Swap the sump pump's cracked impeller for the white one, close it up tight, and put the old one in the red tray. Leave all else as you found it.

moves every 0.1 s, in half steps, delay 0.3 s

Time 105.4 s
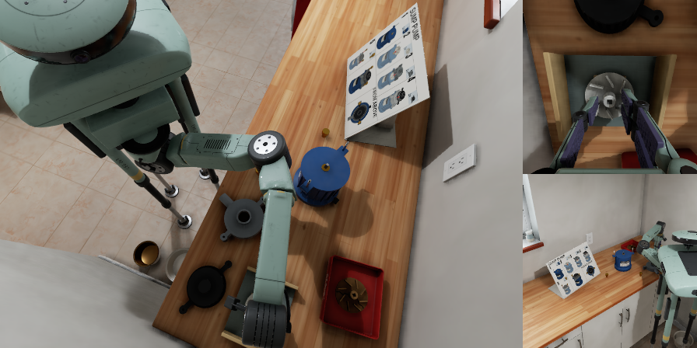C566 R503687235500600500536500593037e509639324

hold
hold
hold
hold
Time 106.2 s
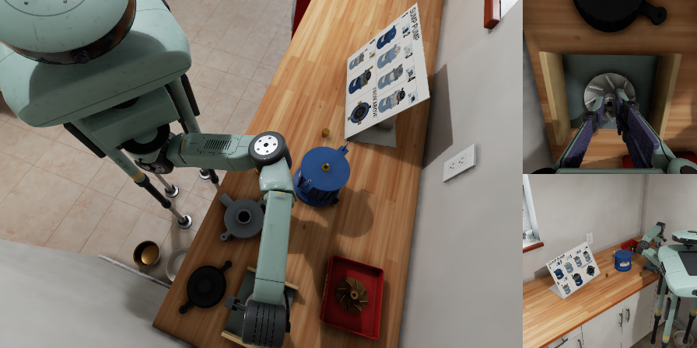C566 R503688235500600500536500593016e509639324

hold
R500478500500494500500
R500452500500486500500
R500424500500478500500
R500406500500472500500
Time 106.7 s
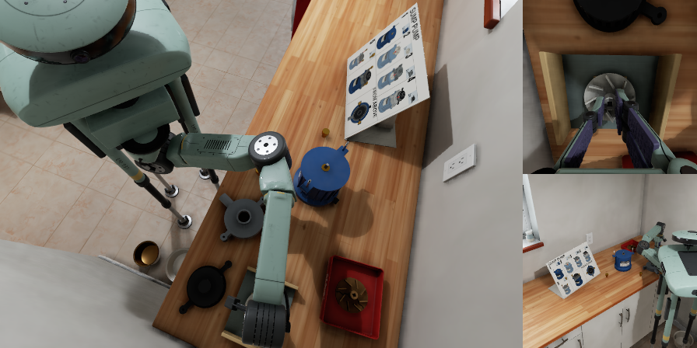C566 R503688235500600500536500593016e509639324

R500396500500470500500
R500396500500470500500
R500408500500472500500
R500420500500476500500
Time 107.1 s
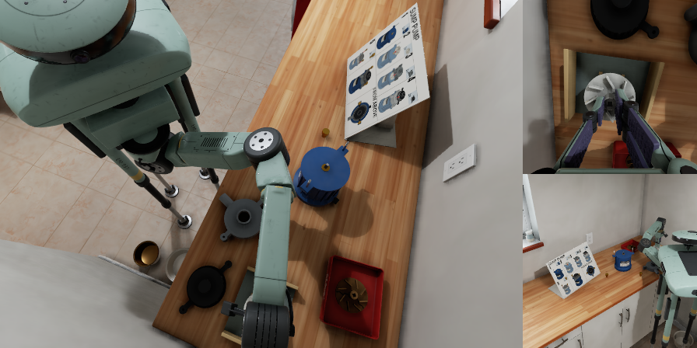C566 R504674235500600500522500598016e506632323

R498438499500480500500
R498450499501484498500
R497456498501486498500
R493458496500486500500
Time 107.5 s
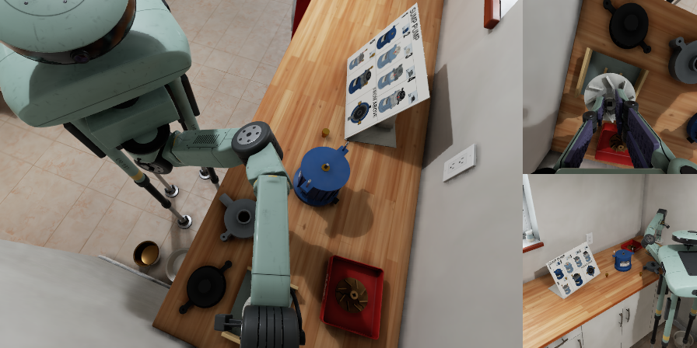C566 R504654235499600500502500600016e500623320

R487464490500484500500
R481470485500484500500e486492476
R472482480500486500500e489498475
R469494478500488500500e491500479
